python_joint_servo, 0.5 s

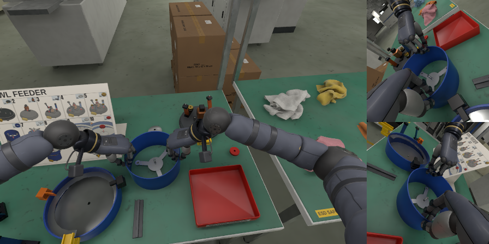R joints 49 36 -64 114 65 -65 -7, 437 -27 912, 0 0 -100, 28 96 0, 1, tips 15 38 124, 24 55 125, 6 54 125, -10 43 56, -22 42 51. L joints 52 59 -67 116 83 -54 -24, 435 157 912, 0 0 -100, -30 96 0, 1, tips 14 -38 124, 23 -54 126, 1 -54 125, -10 -43 56, -22 -42 50. Torso joints 729. Base. Head -6 48. Camera 129 -9 1439, 67 -7 -74, -11 -99 0
right.servo_j([0.863, 0.633, -1.119, 1.983, 1.131, -1.131, -0.126])
right.gripper.move(0.001)
right.move_thumb(0.015, 0.038, 0.124)
right.move_index(0.024, 0.055, 0.125)
right.move_middle(0.006, 0.054, 0.125)
right.move_ring(-0.010, 0.043, 0.056)
right.move_little(-0.022, 0.042, 0.051)
left.servo_j([0.900, 1.035, -1.167, 2.031, 1.449, -0.944, -0.422])
left.gripper.move(0.001)
left.move_thumb(0.014, -0.038, 0.124)
left.move_index(0.023, -0.054, 0.126)
left.move_middle(0.001, -0.054, 0.125)
left.move_ring(-0.010, -0.043, 0.056)
left.move_little(-0.022, -0.042, 0.050)
torso.move(0.729)
base.move(0.000, 0.000, 0.000)
head.move(-0.112, 0.836)

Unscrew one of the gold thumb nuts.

right.servo_j([0.914, 0.632, -1.091, 2.015, 1.175, -1.186, -0.092])
right.gripper.move(0.026)
right.move_thumb(0.015, 0.026, 0.124)
right.move_index(0.024, 0.067, 0.125)
right.move_middle(0.006, 0.067, 0.125)
right.move_ring(-0.010, 0.041, 0.062)
right.move_little(-0.021, 0.039, 0.058)
left.servo_j([0.972, 1.053, -1.164, 2.065, 1.496, -0.986, -0.388])
left.gripper.move(0.026)
left.move_thumb(0.014, -0.026, 0.124)
left.move_index(0.024, -0.067, 0.125)
left.move_middle(0.004, -0.066, 0.125)
left.move_ring(-0.010, -0.041, 0.062)
left.move_little(-0.021, -0.040, 0.058)
head.move(-0.113, 0.838)
